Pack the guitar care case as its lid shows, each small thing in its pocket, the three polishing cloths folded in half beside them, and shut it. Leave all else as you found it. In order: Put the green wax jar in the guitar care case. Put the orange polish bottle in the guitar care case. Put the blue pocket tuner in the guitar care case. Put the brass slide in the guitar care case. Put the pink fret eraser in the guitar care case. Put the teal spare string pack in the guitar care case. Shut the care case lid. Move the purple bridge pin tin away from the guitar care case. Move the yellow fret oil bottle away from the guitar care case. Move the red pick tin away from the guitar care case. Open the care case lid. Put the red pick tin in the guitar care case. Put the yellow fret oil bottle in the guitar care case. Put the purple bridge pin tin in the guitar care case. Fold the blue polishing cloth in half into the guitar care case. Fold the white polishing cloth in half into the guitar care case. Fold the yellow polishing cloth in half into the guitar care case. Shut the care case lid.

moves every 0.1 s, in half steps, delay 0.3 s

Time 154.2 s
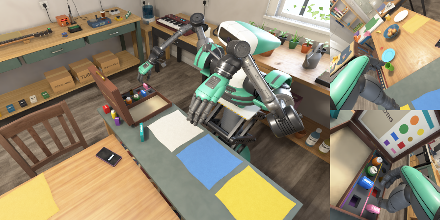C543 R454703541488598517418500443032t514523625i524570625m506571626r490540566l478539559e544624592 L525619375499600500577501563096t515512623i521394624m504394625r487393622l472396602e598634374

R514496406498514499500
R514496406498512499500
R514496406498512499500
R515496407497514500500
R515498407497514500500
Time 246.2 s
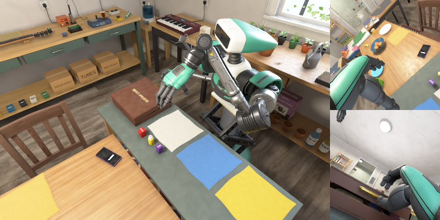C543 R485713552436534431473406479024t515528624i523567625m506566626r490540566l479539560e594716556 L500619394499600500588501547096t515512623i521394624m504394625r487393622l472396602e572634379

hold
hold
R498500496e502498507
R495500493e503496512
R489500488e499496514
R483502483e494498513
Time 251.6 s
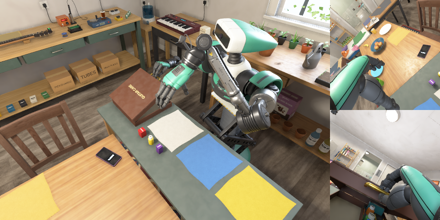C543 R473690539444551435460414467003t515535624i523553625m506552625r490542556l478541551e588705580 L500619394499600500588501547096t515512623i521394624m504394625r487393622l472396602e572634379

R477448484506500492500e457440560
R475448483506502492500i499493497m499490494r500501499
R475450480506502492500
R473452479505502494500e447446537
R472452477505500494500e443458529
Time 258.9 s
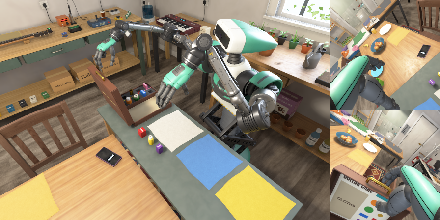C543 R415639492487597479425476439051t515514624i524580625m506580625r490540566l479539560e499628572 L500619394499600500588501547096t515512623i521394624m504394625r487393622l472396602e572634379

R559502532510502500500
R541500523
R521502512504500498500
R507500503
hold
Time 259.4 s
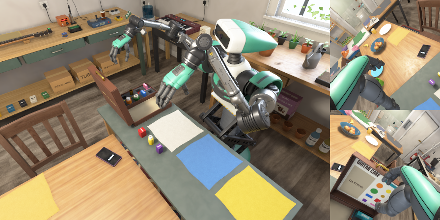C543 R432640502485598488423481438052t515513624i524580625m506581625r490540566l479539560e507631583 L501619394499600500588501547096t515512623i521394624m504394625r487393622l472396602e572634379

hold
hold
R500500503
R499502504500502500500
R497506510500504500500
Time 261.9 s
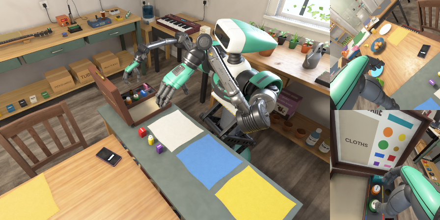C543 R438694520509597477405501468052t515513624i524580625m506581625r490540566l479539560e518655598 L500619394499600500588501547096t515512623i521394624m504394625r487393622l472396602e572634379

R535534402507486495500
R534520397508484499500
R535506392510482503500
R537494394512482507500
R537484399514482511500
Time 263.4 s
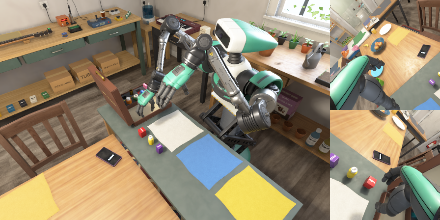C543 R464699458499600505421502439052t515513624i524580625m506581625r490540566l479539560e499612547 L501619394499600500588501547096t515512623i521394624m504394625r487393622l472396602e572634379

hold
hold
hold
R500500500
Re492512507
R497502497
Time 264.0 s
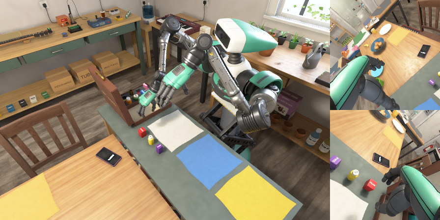C543 R466698455495600507422501438052t515513624i524580625m506581625r490540566l479539560e499612544 L501619394499600500588501547096t515512623i521394624m504394625r487393622l472396602e572634379

R491508495497500500500
R484518487e481530498
R473530479497498497500e469552493
R466540478e468560489
R466542478496500499500e473556486
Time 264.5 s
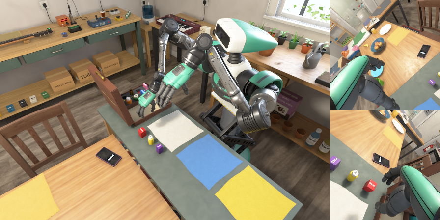C543 R464699454495600506422500437052t515513624i524580625m506581625r490540566l479539560e496617544 L501619394499600500588501547096t515512623i521394624m504394625r487393622l472396602e572634379

R472540480e479546481
R478536482e485536480
R484528487e489528491
R491520495e492522494
R496508499498500499500
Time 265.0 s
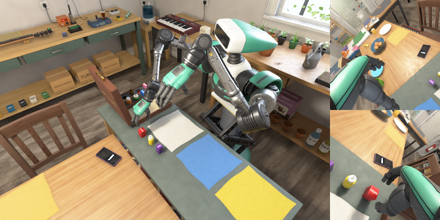C543 R456709448496600504422500437052t515513624i524580625m506581625r490540566l479539560e490628541 L500619394499600500588501547096t515512623i521394624m504394625r487393622l472396602e572634379

R500506500
hold
hold
hold
R500502500
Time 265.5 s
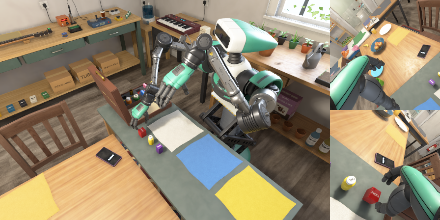C543 R455713447497600504422500437052t515513624i524580625m506581625r490540566l479539560e488633540 L500619394499600500588501547096t515512623i521394624m504394625r487393622l472396602e572634379

R500508500498500499500
R500520503497500497500
R500528503495500496500
R500532503
R500532500
R500528500497502500500
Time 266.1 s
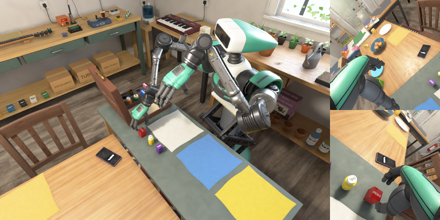C543 R455717447499600502422500437052t515513624i524580625m506581625r490540566l479539560e488635540 L500619394499600500588501547096t515512623i521394624m504394625r487393622l472396602e572634379

R500524500
R500516500498500499500
R502510501
hold
hold
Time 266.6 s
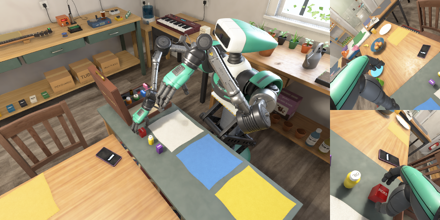C543 R455724447499600500422500437052t515513624i524580625m506581625r490540566l479539560e487638539 L500619394499600500588501547096t515512623i521394624m504394625r487393622l472396602e572634379

hold
R500500500t500506500i500495500m500495500
hold
Rt500506500i500495500m500495500
Rt500504500i500495500m500495500
R500498500t500504500i500495500m500495500
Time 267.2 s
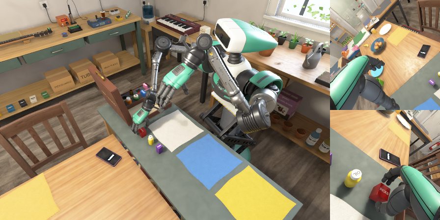C543 R455725447500600500422500437044t515517624i524576625m506577625r490540566l479539560e487639539 L500619394499600500588501547096t515512623i521394624m504394625r487393622l472396602e572634379

Ri500495500m500495500
Rt500504500i500495500m500495500
Rt500499500i499500500m500495500
Rt500502500i500499500m500499500
Rt501508499i500497499m500498499r500500498l500501498
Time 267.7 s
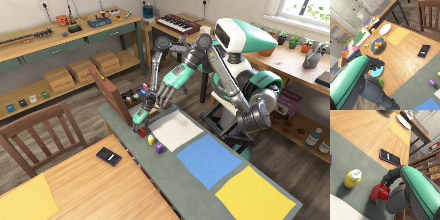C543 R455725447500600500422500437034t515521624i524570626m506570625r490540566l479539560e487639539 L500619394499600500588501547096t515512623i521394624m504394625r487393622l472396602e572634379

Rt501514497i500494498m500496498r500500497l500500497
Rm500495498
Rt501513497i499493499m500493498r500500497l501500497
Rr500500497
Ri499492499l501501498
Rr500500497l500500498
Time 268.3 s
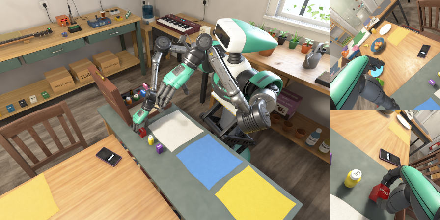C543 R455725447500600500422500437031t515523624i524570625m507570625r490540563l479539557e487639539 L500619394499600500588501547096t515512623i521394624m504394625r487393622l472396602e572634379

hold
Rr500501497l500500498
hold
R502494501
R502486501r499501499l500501499
R503472503
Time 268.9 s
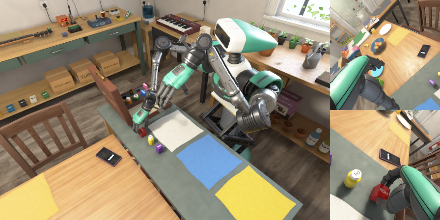C543 R455725447500600500422500437031t515523624i524569625m507569625r491541558l479540553e487639539 L500619394499600500588501547096t515512623i521394624m504394625r487393622l472396602e572634379

R506456505
R511438512r500501499l500501499
R514426521e513470538
R520430536e516472554
R525446556e519482566
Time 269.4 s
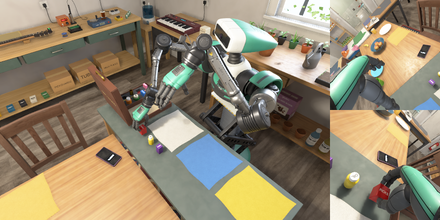C543 R456716448499600500422499437031t515523624i524569625m507569625r490542557l478541552e488634542 L500619394499600500588501547096t515512623i521394624m504394625r487393622l472396602e572634379

R528462571
R528478584
R517484591
R505492596
R494496597
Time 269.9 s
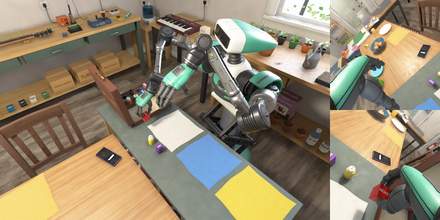C543 R461703462499600499422499437031t515523624i524569625m507569625r490542556l478541551e492630556 L500619394499600500588501547096t515512623i521394624m504394625r487393622l472396602e572635379

R481498597
R472500598
R470502599
R469502596503500500500
R469500596
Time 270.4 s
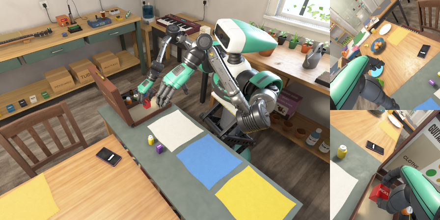C543 R460701487499600499422499437031t515523624i524569625m507569625r490542556l478541551e503637582 L501619394499600500588501547096t515512623i521394624m504394625r487393622l472396602e572634379

R469500596
R468500597501500498500
R468500597e546548526
R469500596e541536520
R470502594e533530513
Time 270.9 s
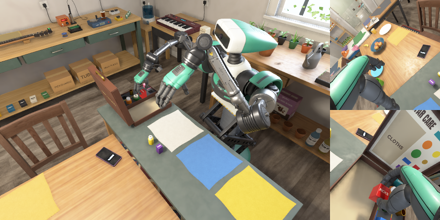C543 R451701516500600500422500437031t515523624i524569625m507569625r490542556l478541551e520657599 L501619394499600500588501547096t515512623i521394624m504394625r487393622l472396602e572634379

R470506591e527530508
R472516583
R476530568
R481544549
R487548528
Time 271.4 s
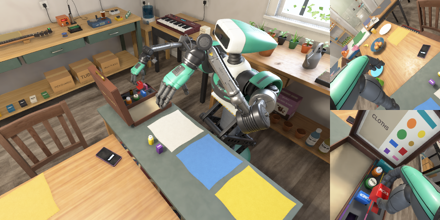C543 R442703540500600500422500437031t515523624i524569625m507569625r490542556l478541551e529666603 L500619394499600500588501547096t515512623i521394624m504394625r487393622l472396602e572634379

R493542515
R497530507
R497516503
hold
hold
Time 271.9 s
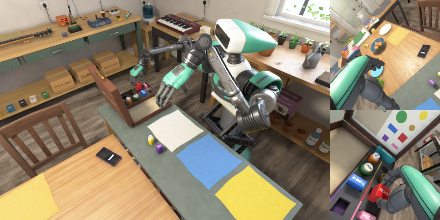C543 R439714548500600500422500437031t515523624i524569625m507569625r490542556l478541551e531668603 L500619394499600500588501547096t515512623i521394624m504394625r487393622l472396602e572634379

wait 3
R501498498
hold
hold
Rt502513498r500501499
hold
hold
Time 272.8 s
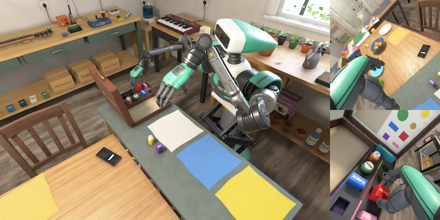C543 R439715548500600500422500437031t515523624i524569625m507569625r490542556l478541551e531668603 L500619394499600500588501547096t515512623i521394624m504394625r487393622l472396602e572634379

R498500499
R500502497500502500500
R498504496
R498504496
R498506499
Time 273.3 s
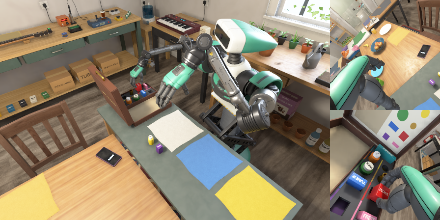C543 R439715548500600500422500437031t516523625i524569625m507569625r490543556l478542551e531668603 L500619394499600500588501547096t515512623i521394624m504394625r487393622l472396602e572634379

R500508500
R500508500
R500508500
R500510500
R503510500
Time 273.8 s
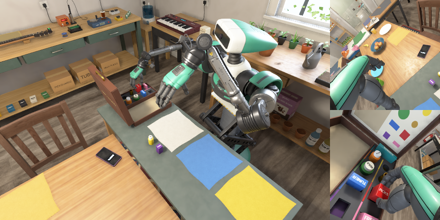C543 R438717548500600500422500438031t516523625i524569625m507569625r490543556l478542551e530668603 L500619394499600500588501547096t515512623i521394624m504394625r487393622l472396602e572634379

R503510500
R500508500
R499508502
R500508500
R500510500
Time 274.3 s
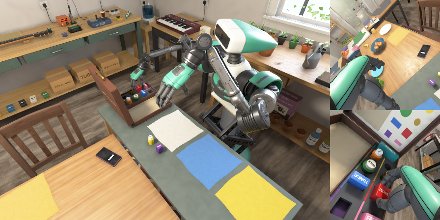C543 R439720547500600500422500438031t516522625i524569625m507569625r490543556l478542551e530668603 L500619394499600500588501547096t515512623i521394624m504394625r487393622l472396602e572634379

R500510500
R500510500
R500508500
hold
hold
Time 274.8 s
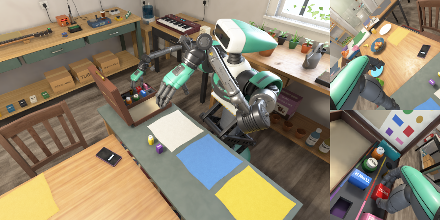C543 R438723547500600500422500438031t516522625i524569625m507569625r490543556l478542551e530668603 L500619394499600500588501547096t515512623i521394624m504394625r487393622l472396602e572634379

Rt501510498i499495499m499496499
Rt500503500i500498500m500498500
Rt500499500i500501500m500501500
Rt500499500i500501500
Rt500498500i500502500m500502500
Rt500498500i500502500m500503500
Rt500497500i500503500m500504500
hold
